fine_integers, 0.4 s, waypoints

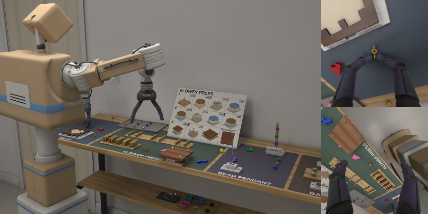R 319 -362 212, 0 0 -100, -84 54 0, 126, tips 0 -75 146, 0 74 147. L 463 279 19, 0 0 -100, 17 99 0, 8, tips 0 13 146, 0 -12 147. Base. Camera -870 -1413 692, 75 61 -26, 63 -78 -1
31940,-36165,21173,-15113,27531,70,12610,0,-7457,14609,0,7393,14674,46262,27890,1934,-2711,-31252,24,841,0,1280,14597,0,-1222,14658,0,0,0

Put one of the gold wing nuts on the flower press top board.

31998,-36170,21173,-15086,27534,83,12610,0,-7451,14612,0,7229,14694,46222,27947,1966,-2710,-31250,25,0,0,455,14603,0,-446,14671,-6,-27,-8
